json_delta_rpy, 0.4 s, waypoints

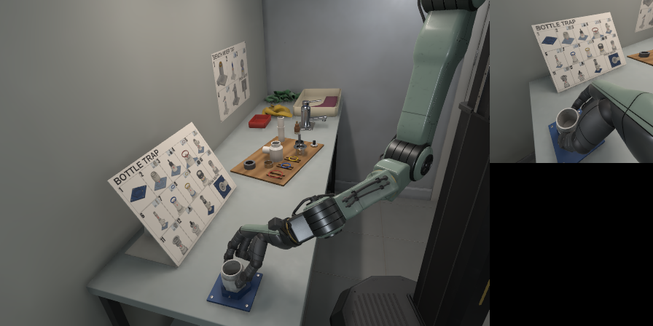R 603 280 58, 56 40 -73, 52 -85 -6, 33, tips 21 20 149, 20 91 150, 8 54 76, -14 52 67. Base. Camera 487 779 617, 11 -88 -47, -99 -7 -10

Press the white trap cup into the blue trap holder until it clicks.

{"arm": {"position": {"x": -0.9, "y": -0.2, "z": 3.4}, "rotation": {"roll": -0.1, "pitch": 0.3, "yaw": 0.0}, "grip": 0.16, "thumb": {"thumb_x": -0.8, "thumb_y": 26.8, "thumb_z": -5.9}, "index": {"index_x": 2.9, "index_y": -25.7, "index_z": -5.9}, "middle": {"middle_x": 0.0, "middle_y": 0.0, "middle_z": -0.1}, "ring": {"ring_x": 0.0, "ring_y": 0.1, "ring_z": 0.0}}}
